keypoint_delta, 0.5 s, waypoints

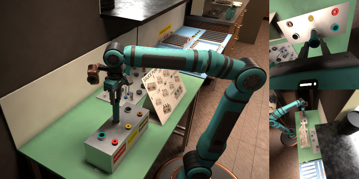R -70 600 835, 0 100 0, -49 0 -87, 37. Base. Camera 1666, 2 54 84, 100 -3 0

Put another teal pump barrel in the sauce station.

R499533501482499467519499533 B500500500
